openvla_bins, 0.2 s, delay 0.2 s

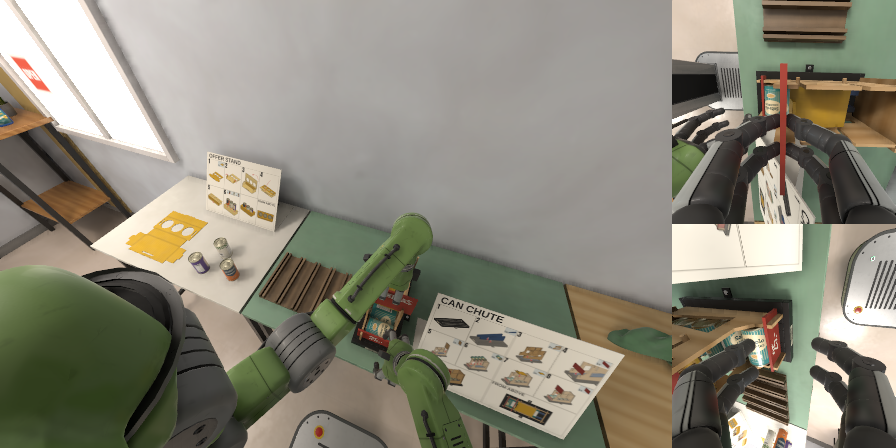R 147 370 694, -7 33 94, -38 86 -33, 62, tips 19 -39 146, 18 39 147, -18 39 146, -18 -39 146. L 154 194 684, -1 69 72, 38 -66 64, 0, tips 19 7 147, 18 -9 147, -18 -9 147, -18 7 146. Base. Camera 888, 0 -69 -73

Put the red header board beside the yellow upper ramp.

128 128 128 128 128 128 126 128 128 128 128 128 128 128 128 128 128 128 128 128 131 131 128 128 128 1 128 128 128 128 128 128 128 128 128 128 128 128 128 128 128
